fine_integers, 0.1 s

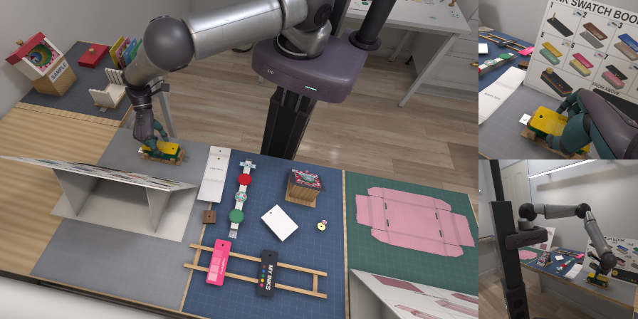R 369 -297 916, -10 37 -92, 94 34 4, 27, tips 15 17 125, 15 74 125, 6 45 63, -10 43 56, -22 42 51. Base. Camera 712 165 1644, -50 -24 -83, -49 87 4
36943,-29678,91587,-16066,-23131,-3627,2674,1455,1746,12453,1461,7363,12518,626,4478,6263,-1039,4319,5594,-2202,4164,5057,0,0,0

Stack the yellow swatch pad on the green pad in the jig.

36903,-29583,90970,-16053,-23134,-3628,1158,1420,2755,12266,1588,6425,12375,626,4480,6255,-1076,4268,5570,-2129,4086,5127,-7,-13,0
